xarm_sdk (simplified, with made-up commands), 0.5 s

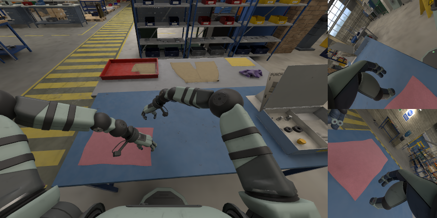R 544 89 131, 0 0 -100, 0 100 0, 41, tips 12 12 105, 20 65 105, 5 66 105, -8 34 56. L 348 88 131, 0 0 -100, 1 100 0, 40, tips 12 -13 105, 20 -66 106, 6 -66 105, -8 -34 55. Base. Head 0 49. Camera 134 2 684, 66 0 -75, 0 -100 0
right.set_servo_cartesian([544.4, 88.7, 131.3, -180.0, 0.2, 179.9])
right.set_gripper_position(429)
right.move_thumb(12.2, 12.4, 104.7)
right.move_index(20.3, 65.4, 105.2)
right.move_middle(5.5, 66.0, 105.1)
right.move_ring(-8.3, 33.9, 55.6)
left.set_servo_cartesian([348.4, 88.2, 131.1, 179.8, -0.2, 179.7])
left.set_gripper_position(427)
left.move_thumb(12.4, -12.8, 104.6)
left.move_index(20.2, -65.8, 105.7)
left.move_middle(5.7, -65.9, 105.2)
left.move_ring(-8.2, -33.5, 55.4)
base.move(0.0, 0.0, 0.0)
head.move(0.1, 48.7)

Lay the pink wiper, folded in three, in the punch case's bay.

right.set_servo_cartesian([544.1, 88.6, 131.5, -180.0, 0.2, 179.9])
right.set_gripper_position(428)
right.move_thumb(12.3, 12.5, 104.7)
right.move_index(20.3, 65.6, 105.2)
right.move_middle(5.4, 66.5, 104.9)
right.move_ring(-8.3, 33.8, 55.1)
left.set_servo_cartesian([348.0, 88.2, 131.3, 179.7, -0.2, 179.6])
left.set_gripper_position(430)
left.move_thumb(12.4, -12.9, 104.6)
left.move_index(20.0, -66.2, 105.6)
left.move_ring(-8.2, -34.3, 55.1)
base.move(-5.0, 112.4, -0.4)
